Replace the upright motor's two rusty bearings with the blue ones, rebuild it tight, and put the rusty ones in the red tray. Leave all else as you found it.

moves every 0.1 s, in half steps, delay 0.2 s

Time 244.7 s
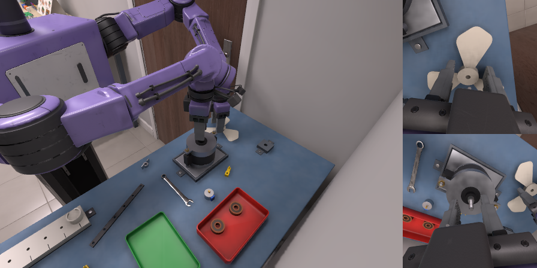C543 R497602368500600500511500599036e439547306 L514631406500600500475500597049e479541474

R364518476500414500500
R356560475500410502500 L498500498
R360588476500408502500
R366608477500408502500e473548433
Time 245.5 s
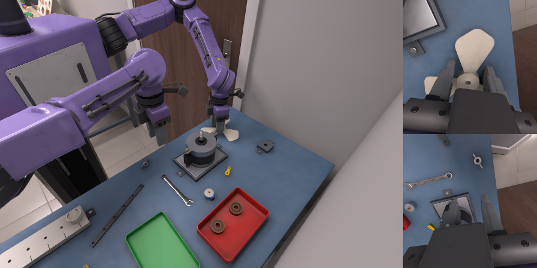C543 R463608362500600500432500573036e431546285 L513634406500600500475500597049e480541473

R468578497
R486546498
hold
hold
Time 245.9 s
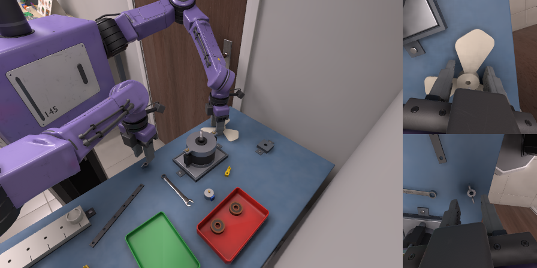C543 R453625361500600500411501546036e429553282 L513634406500600500475500597049e480542473

hold
hold
L500500500500500500481
hold
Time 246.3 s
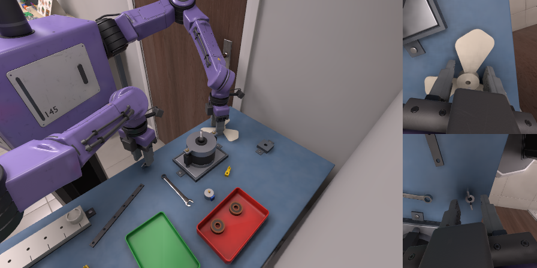C543 R452628361500600500410500544036e429554282 L513634406500600500475500597049e480542473

hold
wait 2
R500504500500498500500 L500480500
R500510502500494500500 L500448500
R500524502 L500414500
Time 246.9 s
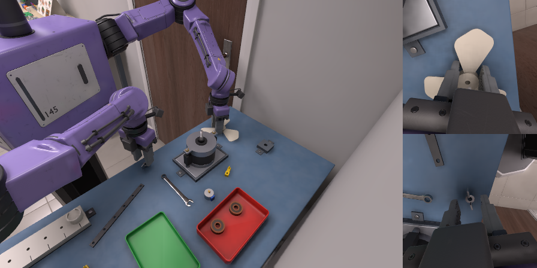C543 R452628361500600500410500544036e429554282 L513634406500600500475500597035e480542473

R500536502 L500392500
R500536500 L492378485e480462515
R500528500 L480374459500498500500e489452492
L461376422500496500500e503440462
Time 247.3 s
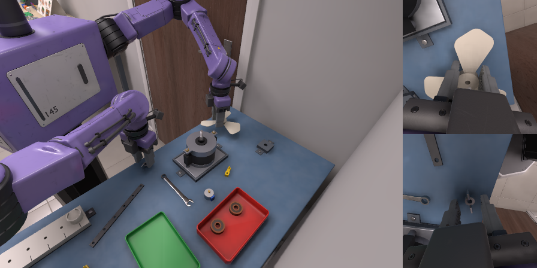C543 R452631361500600500409500542036e430555282 L514623406500600500475500597035e478539475

L443386389
L429398362500496500500
L421414345500496502500
L421436345500494502500
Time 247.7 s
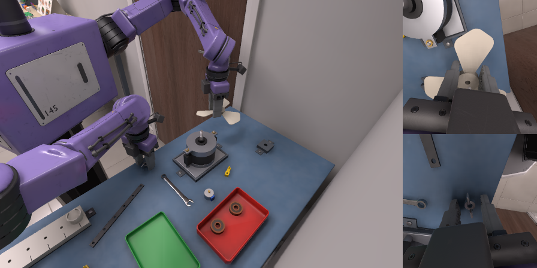C543 R452634361500600500409500542036e430557283 L508605395501600500473500596035e477531472

L426462358e514448377
L443490391
L463516432
L483526467
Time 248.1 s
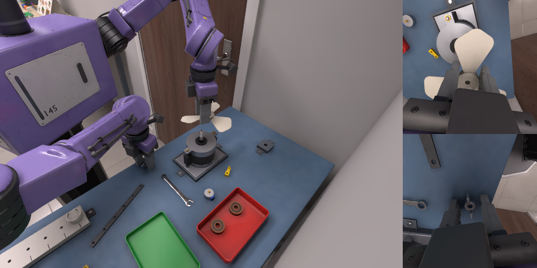C543 R452634361500600500409500542036e430557283 L497595373500600501471499596035e479519454

hold
hold
hold
hold
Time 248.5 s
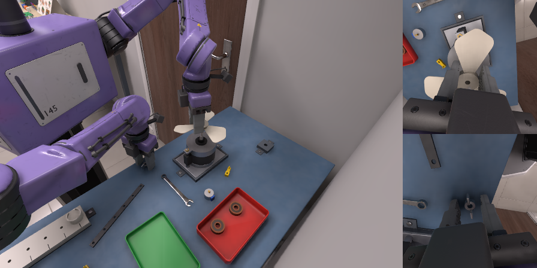C543 R452634361500600500409500542036e430557283 L494598367500600500471500596035e481518446

hold
hold
L500504500
L498508500
L498512498
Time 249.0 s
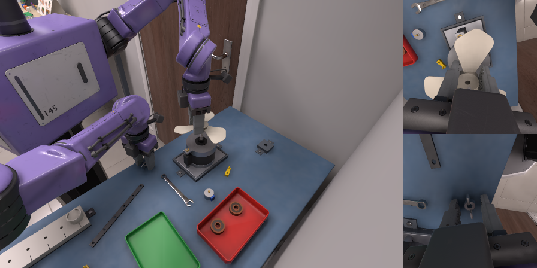C543 R452634361500600500409500542036e430557283 L494598367500600500471500596035e481519446

L498514498
L498516500
L500516500
L500516500
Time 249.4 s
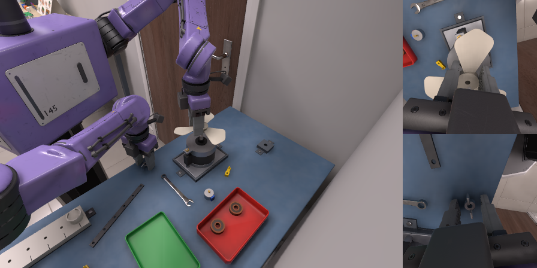C543 R452634361500600500409500542036e430557283 L494600367500600500471500596035e481519446

L500516500
L500516500
L498516500
L498516500
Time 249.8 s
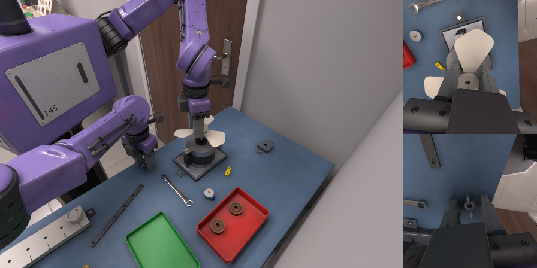C543 R452634361500600500409500542036e430557283 L494602367500600500471500596035e482520445

L500516500
L500516500
L500518500
L500518500
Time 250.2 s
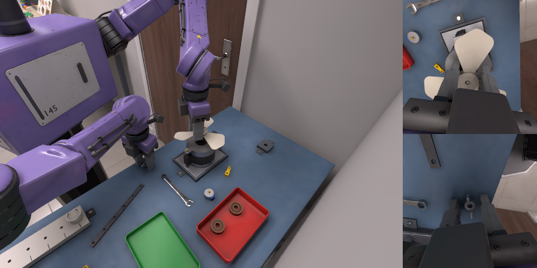C543 R452634361500600500409500542036e430557283 L494605367500600500471500596035e482520445

L500516500
L500512500
hold
hold
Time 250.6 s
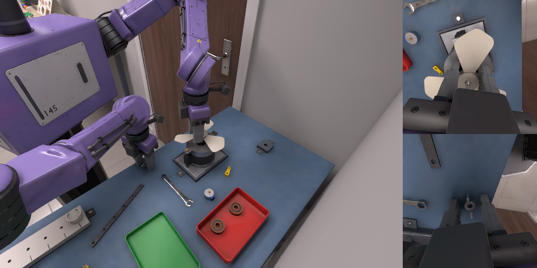C543 R452634361500600500409500542036e430557283 L494607367500600500471500596035e483521444

hold
R500500500500500502464 L500502500500500500514
hold
hold
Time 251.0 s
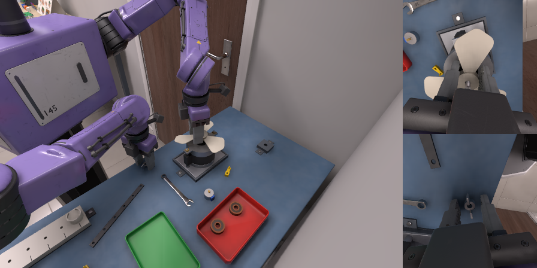C543 R452634361500600500409500542036e430557283 L494608367500600500471500596035e483522444

hold
R500494500 L498484500
R500486500 L498450500e490486513
R504460501 L508426511500492500500
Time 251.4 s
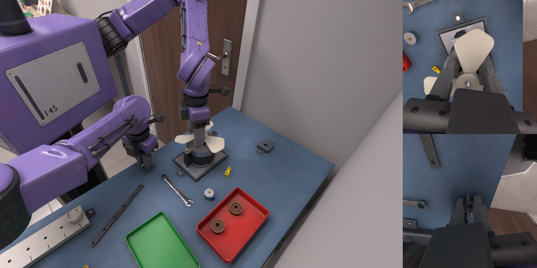C543 R452634361499600500409500542015e430557283 L494608367500600500471500596049e483522444

R512424502 L527424534500476500500
R530388504 L551440566500456500500
R551364507 L577460598500436500500
R577356513500500500500 L596476621500422500500e473506589
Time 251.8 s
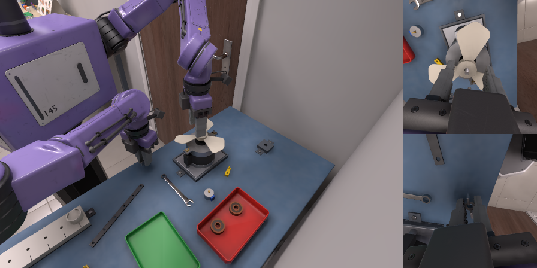C543 R453628361500600500409500542015e430555283 L495599369500600500466500594049e481519447

R596360518 L608488635500414500500
R614370523 L611498641500412500500
R628382523 L611506643502410500500
R640398524 L606514636502414500500e481524560
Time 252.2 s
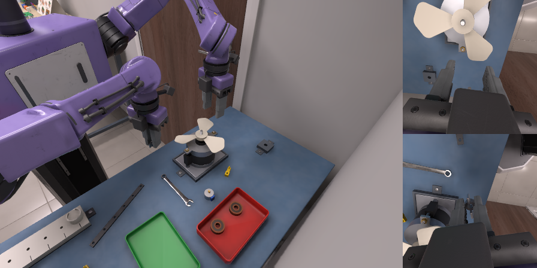C543 R464607362500600500409500542015e430544285 L509595386500600499433501574049e477519459

R648420525 L593522623502422500500
R642452525 L573526595502438500500
R620496521 L548520561
R587530515
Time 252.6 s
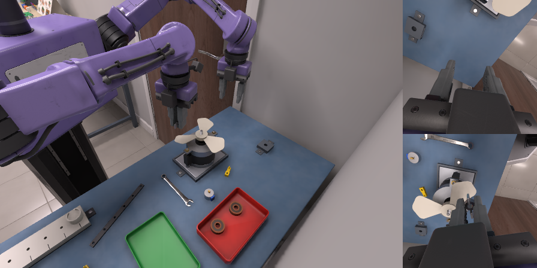C543 R484592366499600500409499542015e434536297 L524597405500600499408500540049e474522469

R549550507
R524548501
L500500500
hold
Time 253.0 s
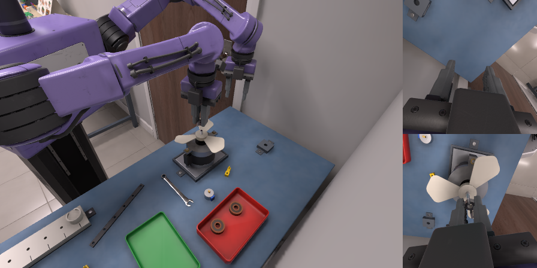C543 R497595369499600500409499541015e438538309 L529599411500600500404500528049e474524471

hold
hold
hold
hold
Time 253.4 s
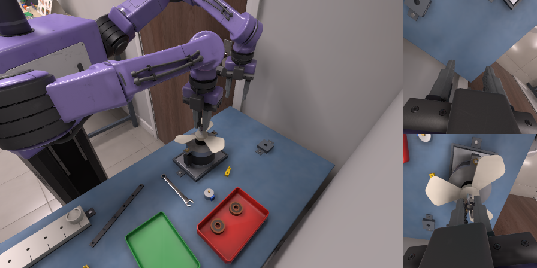C543 R498598369500600500409500542015e439540309 L529599411500600500404500528049e474524471

R498506498
R498512498502492500500
R498514498502454500500
R498512500502408500500
R498508500500368498500
R500506500500348498500
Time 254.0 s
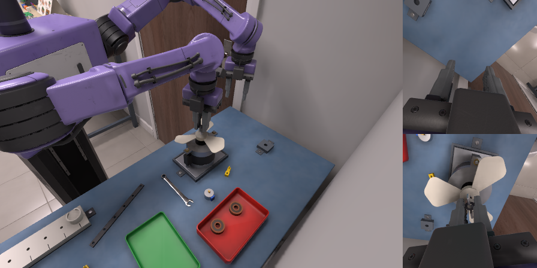C543 R498599368500600500407500538015e439541309 L529599411500600500404500528049e474524471

R498506500500340498500
R500506500500336498500
R498504500500336500500
R498504500500334500500
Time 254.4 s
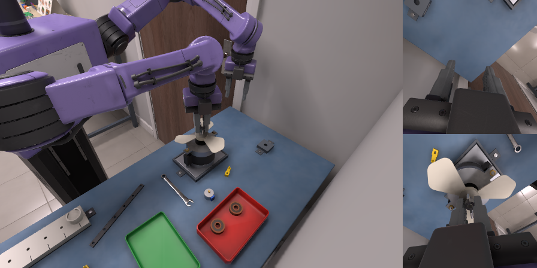C543 R498601368500600500405500470015e439540309 L529599411500600500404500528049e474523471

R498504498500334500500
R498506500500342500500
R500508500500382500500
R500512500500428500500
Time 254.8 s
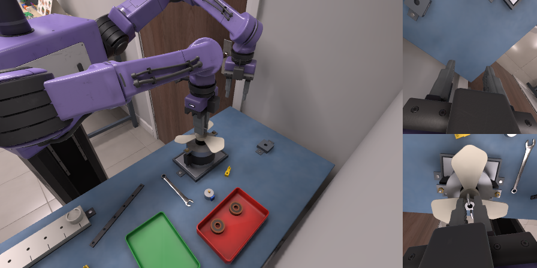C543 R498601368500600500458500409015e438539309 L529599411500600500404500528049e474524471

R500510500500466500500
hold
hold
hold
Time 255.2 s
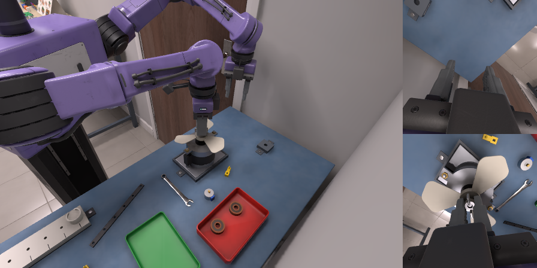C543 R498603368500600500507500400015e438539309 L529599411500600500404500528049e474524471

hold
hold
hold
R498502500500548500500
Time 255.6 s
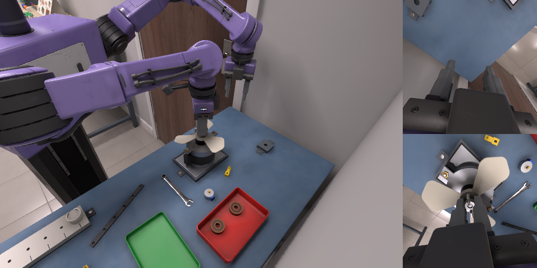C543 R498603368500600500510500400015e438539309 L529599411500600500404500528049e474523471

R498502500500596500500
R500504500500638502500
R500504500500658502500
R500504500500666502500
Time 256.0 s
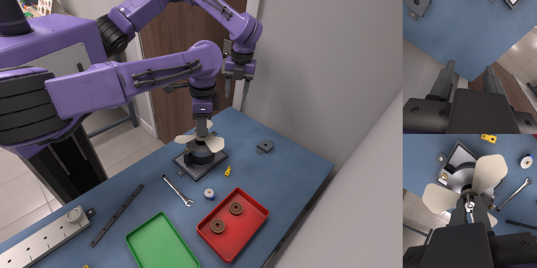C543 R498603368500600500495500400015e438539309 L529599411500600500404500528049e474524471

R500504500500668500500
R500504500500670502500e503520494
R500504500500670502500
R500504498500670502500
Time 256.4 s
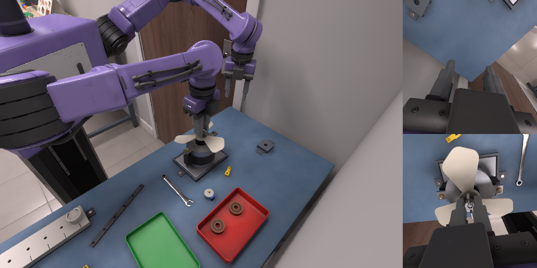C543 R498603369500600500425500434015e439540309 L529599411500600500404500528049e474523471

R500504498500670502500
R500504498500670502500
R500504498500672502500
R500504498500672502500
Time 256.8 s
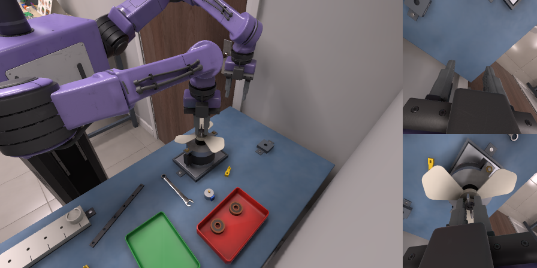C543 R498603369500600500401500512015e439542308 L529599411500600500404500528049e474524471

R500504498500672502500
R500504498500670502500
R500504498500670502500
R498504498500670502500
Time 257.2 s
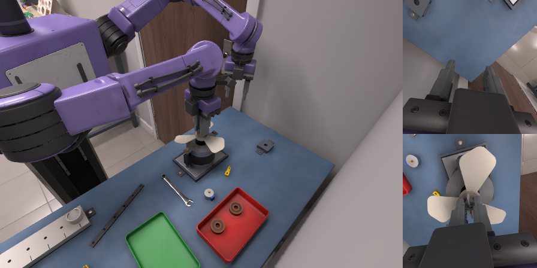C543 R498603368500600500444500583015e439544308 L529599411500600500404500528049e474524471

R498504498500670502500
R498504498500670502500
R498504498500670502500
R498504498500672502500
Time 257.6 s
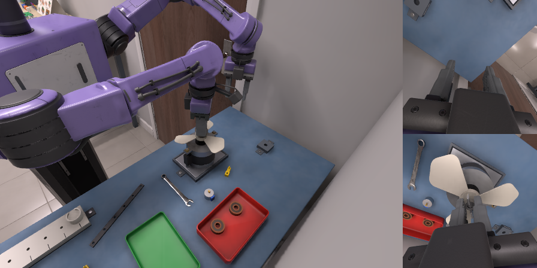C543 R498603368500600500524500597015e440547307 L529599411500600500404500528049e474524471

R498504498500672502500e503532496
R498504498500672502500
R498504498500670502500
R498504498500670502500
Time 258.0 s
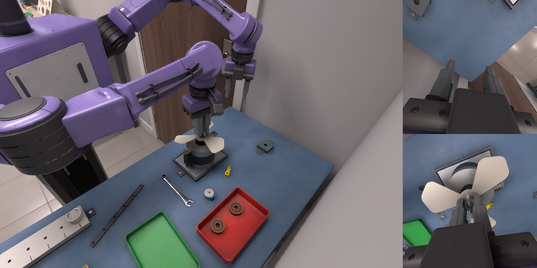C543 R498603368500600500589500546015e440550307 L529599411500600500404500528049e474524471

R498504500500670502500
R498504500500670502500
R498504500500664502500
R498504500500624502500
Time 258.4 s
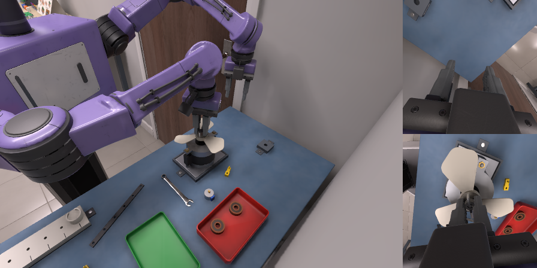C543 R498603368500600500593500464015e440554307 L529599411500600500404500528049e474523471

R498504498500578502500
hold
hold
hold
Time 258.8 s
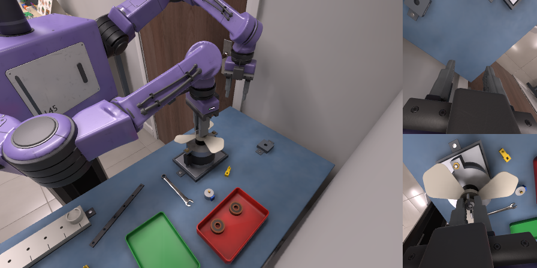C543 R498603368500600500549500413015e440558307 L529599411500600500404500528049e474523471

hold
R500500500500500500500
hold
hold
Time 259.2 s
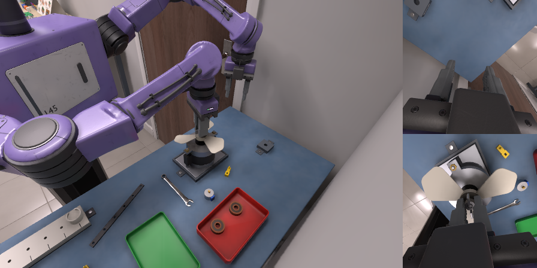C543 R498603368500600500544500410015e440558307 L529599411500600500404500528049e474523471

hold
R500500500500500500533
hold
hold
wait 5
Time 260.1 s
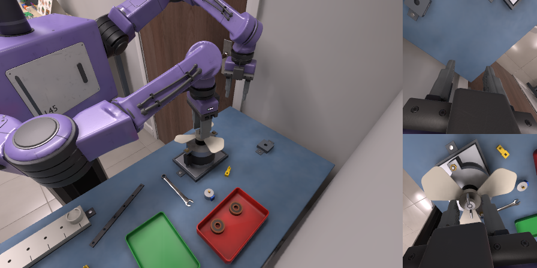C543 R498603368500600500544500410048e440558307 L529599411500600500404500528049e474523471

R498500498500498500500
R498502498500464500500
R498502498500416500500
R500502498500372500500
R500502500500346500500
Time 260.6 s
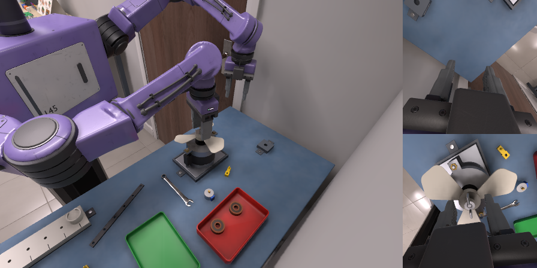C543 R498603368500600500549500413048e440558307 L529599411500600500404500528049e474523471

R500500500500336500500
R500500500500332500500
R500498500500332498500
R500500500502330498500
